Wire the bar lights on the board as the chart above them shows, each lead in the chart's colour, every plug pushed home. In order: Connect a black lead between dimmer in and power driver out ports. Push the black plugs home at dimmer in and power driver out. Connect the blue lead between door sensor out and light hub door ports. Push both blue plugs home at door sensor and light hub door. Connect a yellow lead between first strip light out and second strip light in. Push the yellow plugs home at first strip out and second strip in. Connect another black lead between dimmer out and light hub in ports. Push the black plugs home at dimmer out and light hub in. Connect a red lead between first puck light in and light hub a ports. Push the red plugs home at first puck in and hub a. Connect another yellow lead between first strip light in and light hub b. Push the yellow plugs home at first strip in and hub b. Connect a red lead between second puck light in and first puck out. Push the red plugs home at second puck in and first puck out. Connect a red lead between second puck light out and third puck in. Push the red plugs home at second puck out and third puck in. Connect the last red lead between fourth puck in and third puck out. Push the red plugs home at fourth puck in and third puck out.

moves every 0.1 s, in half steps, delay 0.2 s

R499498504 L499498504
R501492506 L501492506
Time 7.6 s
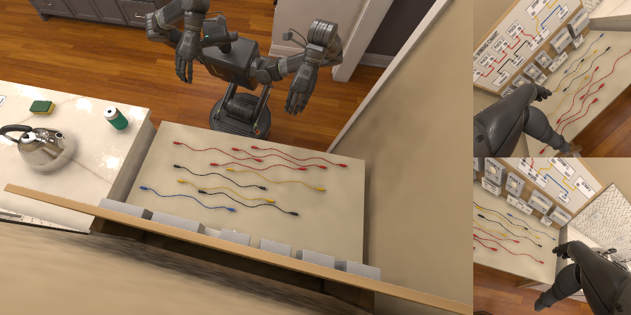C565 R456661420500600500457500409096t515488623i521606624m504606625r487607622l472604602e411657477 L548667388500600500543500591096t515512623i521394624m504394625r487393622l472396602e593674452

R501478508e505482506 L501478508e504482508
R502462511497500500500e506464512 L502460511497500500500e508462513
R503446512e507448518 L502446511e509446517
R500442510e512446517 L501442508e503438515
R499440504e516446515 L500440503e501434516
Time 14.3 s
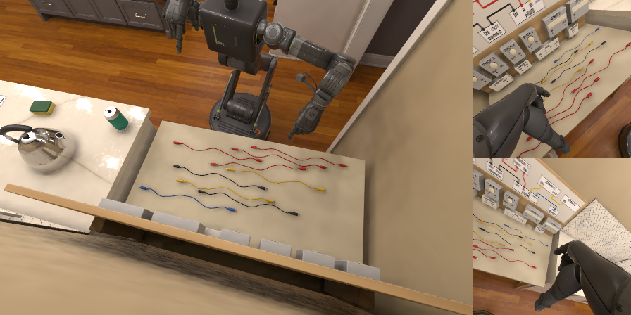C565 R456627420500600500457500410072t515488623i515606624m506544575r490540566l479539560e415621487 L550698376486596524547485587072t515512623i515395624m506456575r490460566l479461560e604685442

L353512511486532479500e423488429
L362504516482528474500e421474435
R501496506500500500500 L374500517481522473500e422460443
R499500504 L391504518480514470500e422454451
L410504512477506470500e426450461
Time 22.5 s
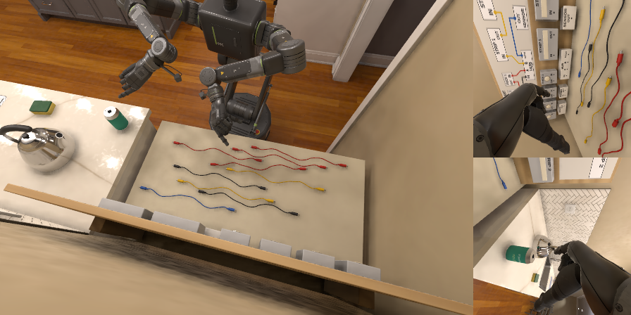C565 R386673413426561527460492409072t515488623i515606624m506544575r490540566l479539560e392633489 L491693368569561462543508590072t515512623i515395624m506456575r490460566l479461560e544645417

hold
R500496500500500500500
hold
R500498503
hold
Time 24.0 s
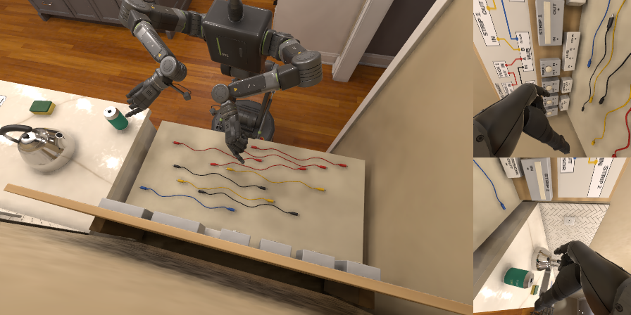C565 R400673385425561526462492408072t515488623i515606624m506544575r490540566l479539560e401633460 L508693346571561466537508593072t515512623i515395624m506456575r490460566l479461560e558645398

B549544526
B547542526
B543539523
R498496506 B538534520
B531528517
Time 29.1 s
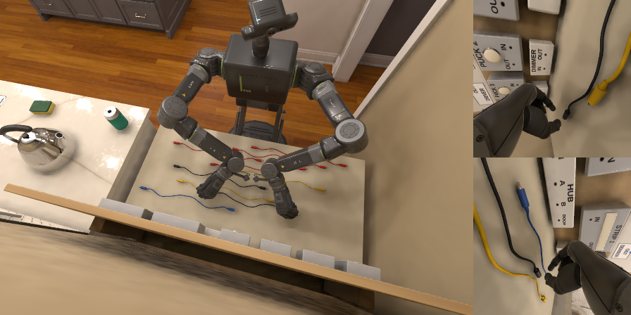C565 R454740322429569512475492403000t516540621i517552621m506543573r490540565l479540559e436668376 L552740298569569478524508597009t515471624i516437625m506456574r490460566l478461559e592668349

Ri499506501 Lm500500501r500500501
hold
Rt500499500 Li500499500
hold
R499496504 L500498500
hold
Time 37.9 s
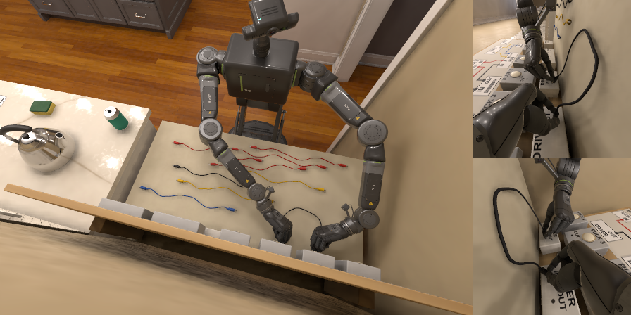C565 R538738270502563423585458469000t514541622i517553623m507545565r490542557l479541552e467697372 L571738262468564430594526480002t514466625i516444625m506455565r490458558l478459552e618683359

Rt501496502i499504502m500499510r500498509l501498508 Lt500485495i502512495m500500499r500500499
Rt501500502i500501502 Lt501484495i503514495m500500499r500500499
hold
Rt500504500i500496500 Lt500485495m500500499
Rt500504500i500495500 Ll500499499
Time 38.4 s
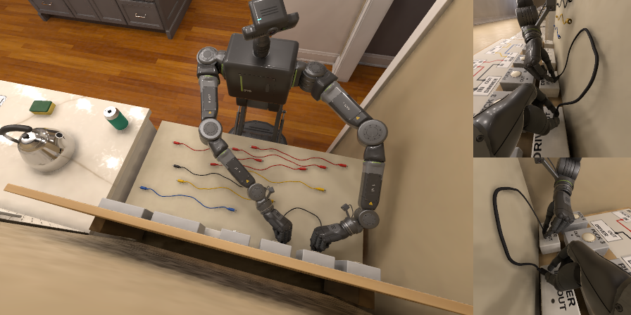C565 R538738270502563423585458469000t515538624i516556626m507544573r490541565l479539559e467697372 L571738262468564430594526480001t514466625i517444625m507455563r490457556l479459551e618683359

Rt500506498i501495498l500500499
Rt501511496i502490496m500500497r500500497l500500497
Rt500508497i501493497
Ri501494498l501500498
R499496504t500501499i500499499m500499500r500500501l501500500
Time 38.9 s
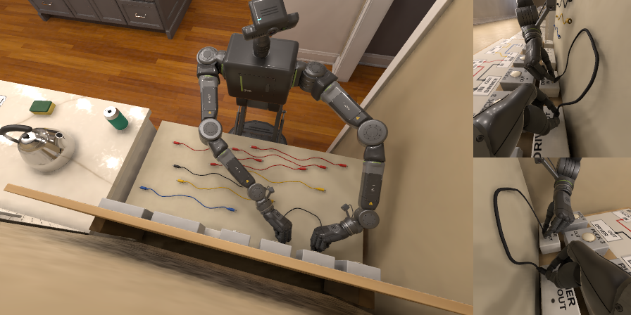C565 R538738270502563423585458468000t515542624i517553625m507544572r490541564l478539558e467697372 L571738262468564430594526480001t514466625i518444626m507455563r490457556l478458551e618683359

R501496506500500503500t500492500i499506500m500500502r500500502l500500502
R504500505499502512500t501488500i499510500m500500503
R508504506497502523500r500500502l500500502e531474499
R509508504497504528500i499506500e541474499
R506508502497504530500e544476501
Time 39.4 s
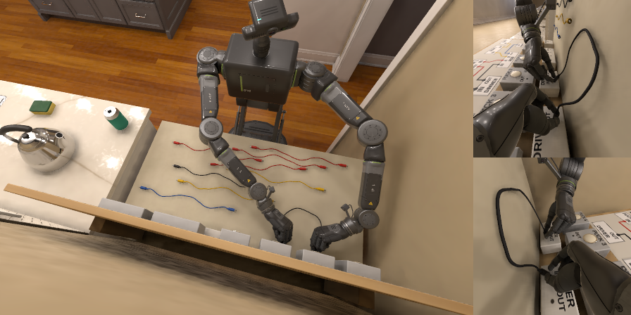C565 R539739270499563422587463468003t515534624i516560625m507544574r490541565l478539559e467696371 L571738262468564430595526480001t514466625i518444626m507455563r490457556l478458551e618683359

R505510504497504530500e546482502
R505508504498504529500e548486506
R506510505497504528500e550494508
R505508504498504526500e546502510
Re528504506 Lt501485495
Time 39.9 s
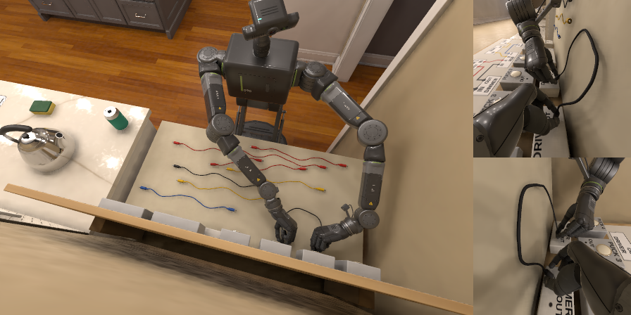C565 R540741270480558421593485466008t515530624i515563625m507544574r490541566l479539560e477691372 L571738262468564430595526480001t514466624i518444626m507455563r490457556l478458551e618683359

R499500504
hold
hold
hold
hold
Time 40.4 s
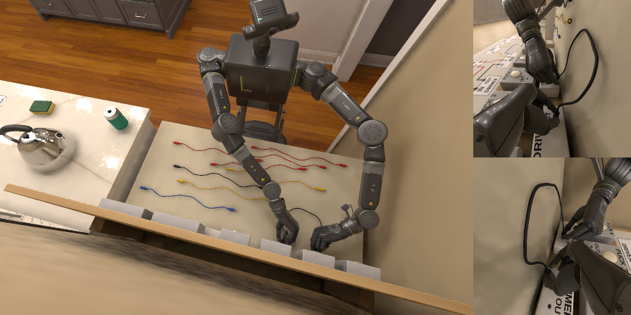C565 R541742270474556421593494465009t515530624i515563625m507544574r490541566l479539560e482691373 L571738262468564430595526480001t514465624i518444626m507455563r490457556l478458551e617683359

hold
R498498506
hold
hold
hold
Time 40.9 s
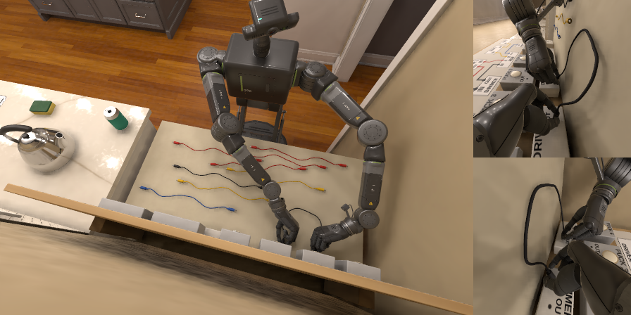C565 R541743270474556421593493465009t515530624i515563625m507544574r490541566l479539560e482691373 L571738262468564430595526480001t514465624i518444626m507455563r490457556l478458551e617683359

hold
R496494505
R495492506t499502500i500499500
Rt499504500i500496500 Lt502485495i500513495
hold
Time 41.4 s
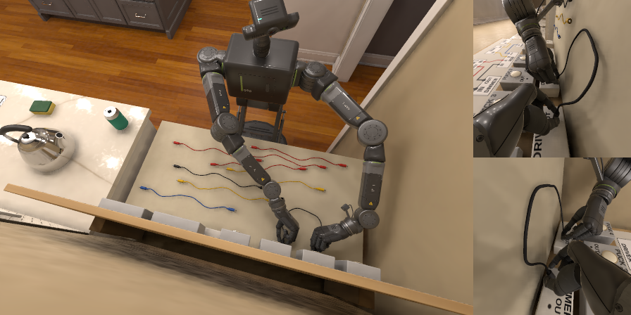C565 R541742270474556421593493465009t516530624i515563625m507544574r490541566l479539560e482690373 L571738262468564430594526480001t514465624i518444626m507455563r490457556l478458551e617683359

Rt500504500i500496500
Rt500504500i500496500
Rt500499500i500496500
Rt500502499i500498499
Rt501507498i501494498m500500498r500500498l500500498
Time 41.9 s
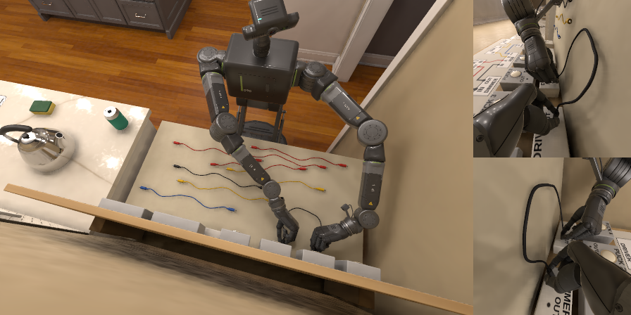C565 R540742271474556421593493465002t515534624i516559626m507544574r490541566l479539560e481690372 L571738262468564430594526480001t514465624i516444625m507455563r490457556l478458551e617683359

Rt501510497m500500497r500500497l501500497
Ri501493498m500500497
R498496503500498500500t501508498m500500497r500500497l501501497
R495494504508494493500m500500497r500500497e491502498
R492490504514492485500m500500497l500500498
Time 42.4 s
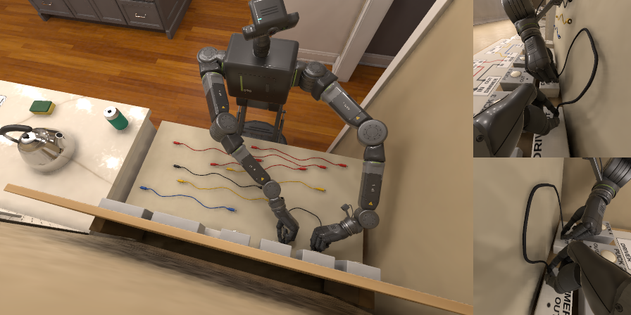C565 R540742271474556421593493465001t515535624i516558625m507544571r490540563l479539557e481690372 L571738262468564430594526480001t514465624i516444625m507455563r490457556l478458551e617683359

R492488504517490481500m500500497r500500497l500500498e481496495
R492488504517490481500e484500495
R493488502517490481500m500500497r500501497l500501498e484514498
R493488502517490481500
R493488502517488481500m500500497r500501498l500501498
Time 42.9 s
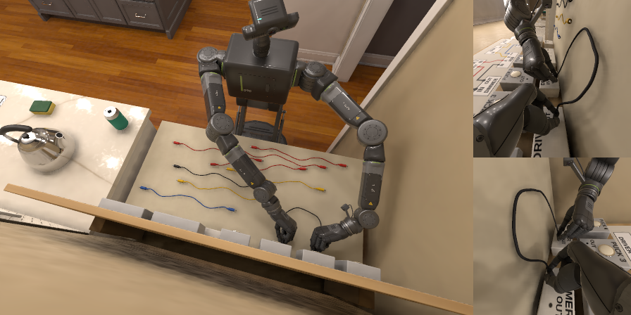C565 R540741271488568427594485470001t515535624i516558625m507544567r490540559l479540553e477689372 L570738262468564430594526480001t514465624i516444625m507455563r490457556l478458551e617683359

R490488503517488481500
R490492503515490484500
R495494504m500501498r500501499 Lt500485495
hold
R499496504500498500500
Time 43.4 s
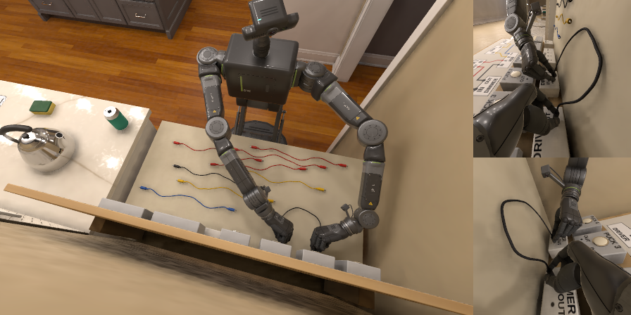C565 R539739271505578438594474476001t515535624i516558625m507544564r490541557l478541551e475696372 L570738262468564430594526480001t514465624i516444625m507455563r490457556l478458551e618683359

hold
hold
hold
R497496500t501509498i502491497r499501500
R497496498t501512496i502487495m500500501
R496496495t500513496
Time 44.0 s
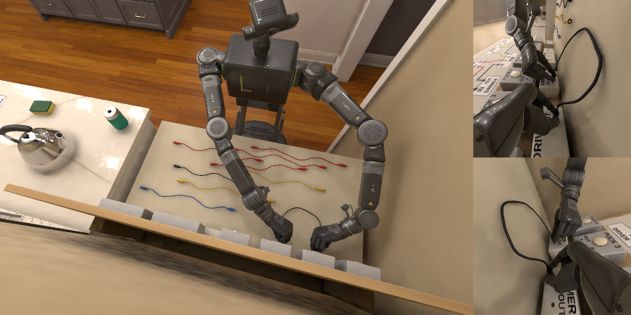C565 R539739271506578438594474476001t515535624i516558625m507545562r490542556l478541551e476696372 L570738262468564430594526480001t514465624i516444625m507455563r490457556l478458551e618683359

R494498495t500514495i502486495
Rr500500499
R493498500
Rt498513496
hold
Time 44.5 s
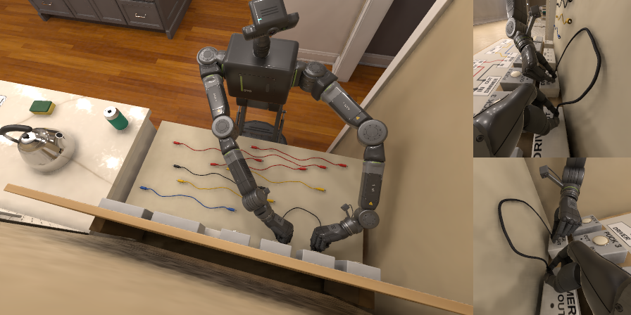C565 R540739270506579438594474477001t517536624i516558625m507545563r489543556l478541551e482695373 L571738262468564430594526480001t514465624i516444625m507455563r490457556l478458551e617683359

hold
Rt499507498i501493498 Lt500492498i501507498
Rt500501500i500501500 Lt500501500i500501500
Rt500499500i500501500 Li500499500
Rt500499500i500502500 Lt500501500i500499500
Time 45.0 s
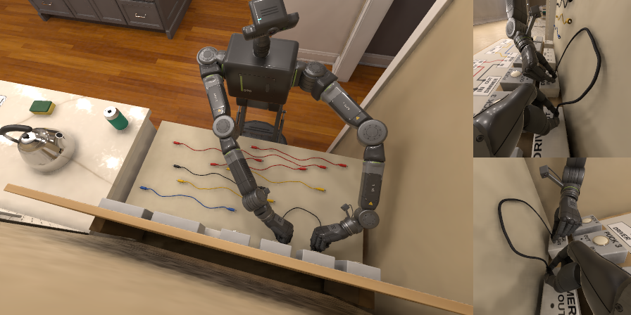C565 R539739270506579439594474477001t517535624i516558625m507545563r490543556l478541551e483695374 L571738262468564430594526480002t514466625i516443626m507455563r490457556l478458551e617683359

Rt500498500i500502500 Lt500501500i500498500
Rt500497500i500502500 Lt500502500i499497500
Ri500502500 L499496504t501504500i499494500m500501504r500502503l500502503
Rt499498500i499502500m500499505r500498504l500500503 Lr500503504l500501503
Ri499502500m499500504r500499504l500499503 Lt501501500m500501508r500502506l501502506
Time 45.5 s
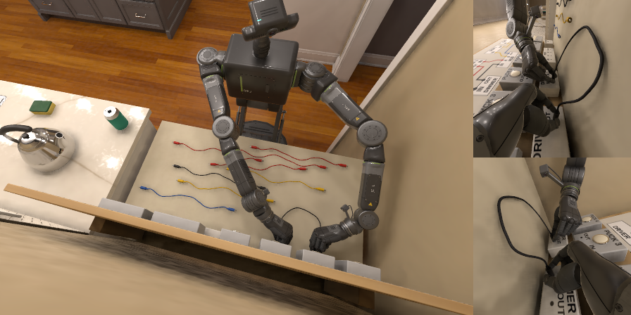C565 R539739269506578438594474476006t517532624i516561625m507545563r490543556l478541551e483695373 L570738261468564430594526480006t514469625i516440626m507455563r490457556l478458551e617683359

Rt498499500m499500505r500498507l501498506 Lm500500505l500501504
Rm499501504l500499503 Lm500499504l500500503
Rt499499500m500500502r500500504l500500503 Lm500500502r500500502l500500502
Rm500500502r500500502l500500502 Lm499500502r500500502
Rm500500502r500500502 Lm499500502r500500502
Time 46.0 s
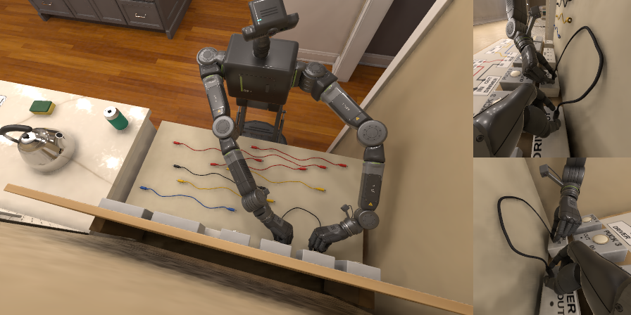C565 R539739269506578438594474476009t515530624i515564625m506545570r490540563l478540557e483695374 L570738262468564430594526480010t515471625i515436626m507456571r490460563l478460557e617683359

Lm500500502r500500502l501500501
Rm500500502r500500501l501500501
hold
R496496505494502498500 L499496504l500501501
R497496510486504492500m500499501 L501496506504502498500
R496498515481504485500l500499501 L501496508507504498500
R498498519476504482500m500499501 L500496510508504499500
